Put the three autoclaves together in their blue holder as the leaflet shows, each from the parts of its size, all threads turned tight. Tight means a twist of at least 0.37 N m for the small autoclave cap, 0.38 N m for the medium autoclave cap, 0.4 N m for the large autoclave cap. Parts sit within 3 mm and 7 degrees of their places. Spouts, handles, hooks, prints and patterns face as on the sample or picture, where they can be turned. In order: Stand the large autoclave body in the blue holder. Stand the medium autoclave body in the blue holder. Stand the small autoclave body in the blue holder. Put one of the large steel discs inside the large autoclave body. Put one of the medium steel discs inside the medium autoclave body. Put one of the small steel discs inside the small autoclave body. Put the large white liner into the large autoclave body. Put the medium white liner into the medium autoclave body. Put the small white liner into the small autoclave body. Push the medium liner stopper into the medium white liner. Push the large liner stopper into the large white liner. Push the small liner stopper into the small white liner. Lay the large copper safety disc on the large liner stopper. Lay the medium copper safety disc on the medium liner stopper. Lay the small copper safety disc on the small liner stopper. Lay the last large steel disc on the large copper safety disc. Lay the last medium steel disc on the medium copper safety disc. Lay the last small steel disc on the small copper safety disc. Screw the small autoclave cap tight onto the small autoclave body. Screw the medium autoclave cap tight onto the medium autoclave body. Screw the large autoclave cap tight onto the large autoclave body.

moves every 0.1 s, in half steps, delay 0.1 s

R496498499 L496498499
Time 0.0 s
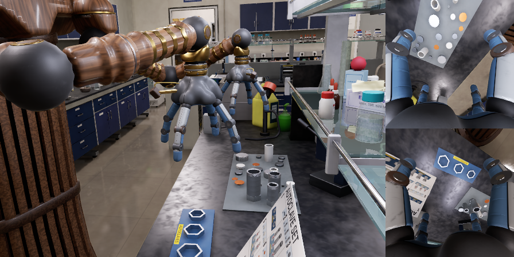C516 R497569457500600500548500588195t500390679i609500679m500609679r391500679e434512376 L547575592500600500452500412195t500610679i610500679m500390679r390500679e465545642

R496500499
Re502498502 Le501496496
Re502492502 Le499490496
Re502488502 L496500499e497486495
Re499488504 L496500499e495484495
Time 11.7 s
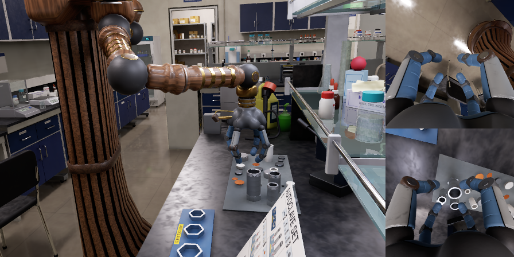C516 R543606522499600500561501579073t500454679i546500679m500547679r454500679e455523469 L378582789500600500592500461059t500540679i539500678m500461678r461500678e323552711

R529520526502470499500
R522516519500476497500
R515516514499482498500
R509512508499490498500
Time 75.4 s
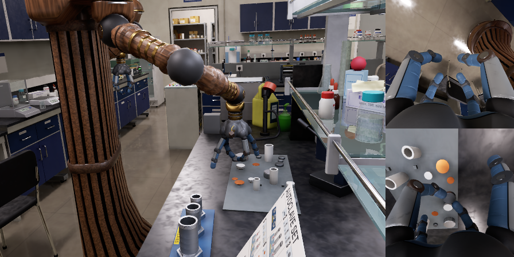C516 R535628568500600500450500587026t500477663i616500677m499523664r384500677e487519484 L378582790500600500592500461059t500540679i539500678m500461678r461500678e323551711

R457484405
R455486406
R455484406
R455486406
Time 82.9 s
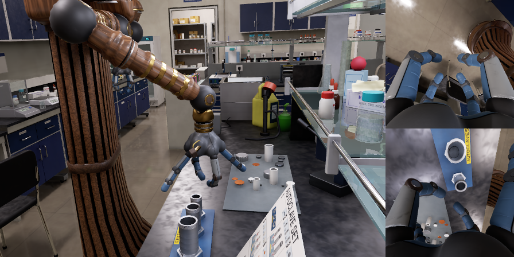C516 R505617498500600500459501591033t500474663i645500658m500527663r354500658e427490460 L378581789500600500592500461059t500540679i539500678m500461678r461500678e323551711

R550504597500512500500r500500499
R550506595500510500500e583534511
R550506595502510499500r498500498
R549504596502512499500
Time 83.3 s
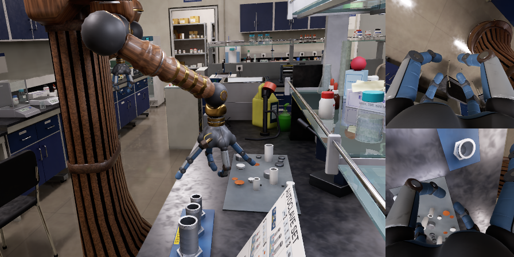C516 R517618519500600500468501595033t500474663i645500657m500527663r358500661e445498462 L378582789500600500592500461059t500540679i539500678m500461678r461500678e323551711

R549506596501512502500
R549506596500510500500
R549506596500510500500
R548506594500512500500e584536539
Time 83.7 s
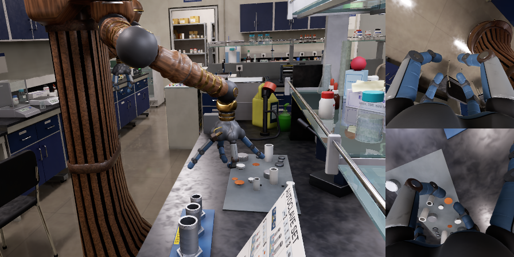C516 R529620543499600500478500598033t500474663i645500657m500527663r356500659e465508469 L378582789500600500592500461059t500540679i539500678m500461678r461500678e323551711

R548504594502512499500e585532547
R549504593500512497500
R549506596500510497500
R548506594500510500500
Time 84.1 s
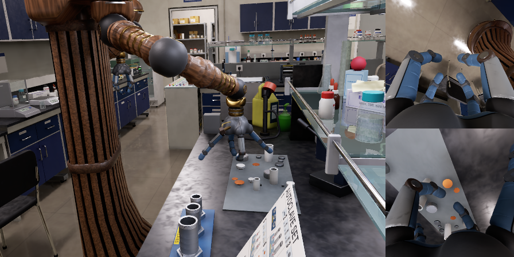C516 R540622564500600500487500599033t500474663i645500657m500527663r356500659e483516481 L378582789500600500592500461059t500540679i539500678m500461678r461500678e323551711

R548504594500512500500
R548504594502512499500e571526569
R548506594500512497500e568520571
R546506593500510497500e565522577
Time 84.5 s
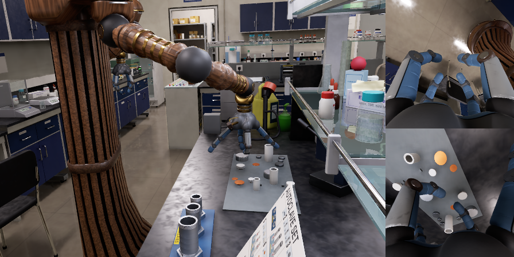C516 R551623585499600500496500600033t500474663i645500657m500527663r356500659e500522497 L378582790500600500592500461059t500540679i539500678m500461678r461500678e323551711

R546504593502510499500e560520577
R546504593502512499500
R546504593500512497500
R546504593500512497500
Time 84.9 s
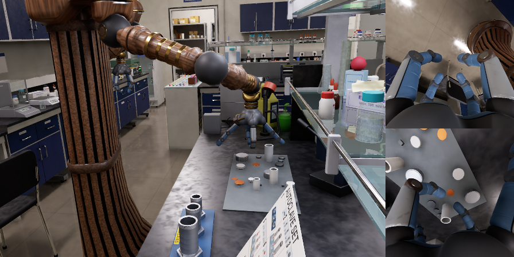C516 R562624606499600500505500600033t500474663i645500657m500527663r356500659e513526515 L378582790500600500592500461059t500540679i539500678m500461678r461500678e323551711

R546504593500512497500e545512591
R546506588500510497500e541508592
R539510576500508497500e530508580
R530520560502506499500e520514567
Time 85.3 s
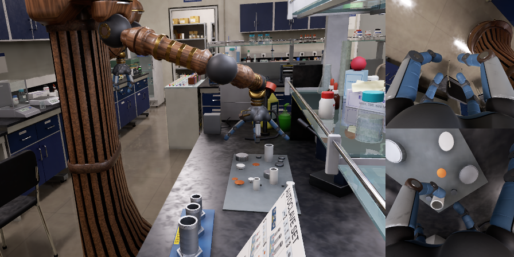C516 R571626623499600499512501599033t500474663i645500657m500527663r356500659e522529536 L378582790500600500592500461059t500540679i539500678m500461678r461500678e323551711

R519540536e509522548
R509558516
R502562503
R499556498
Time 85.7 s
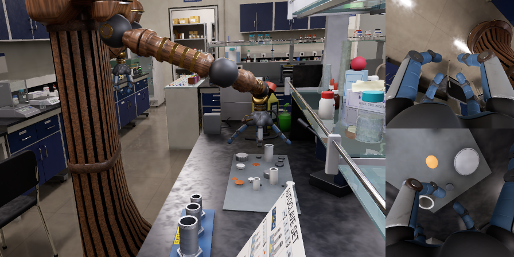C516 R574638629499600500514500599033t500474663i645500657m500527663r356500659e522535545 L378582790500600500592500461059t500540679i539500678m500461678r461500678e323551711

R499540496
R498524497
R499510498
hold
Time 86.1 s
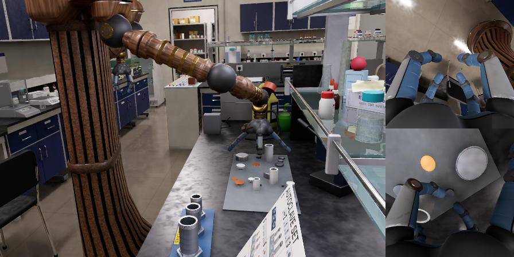C516 R574644629499600500513500599033t500474663i645500657m500527663r356500659e521539546 L378582790500600500592500461059t500540679i539500678m500461678r461500678e323551711

hold
R498498497
hold
hold
hold
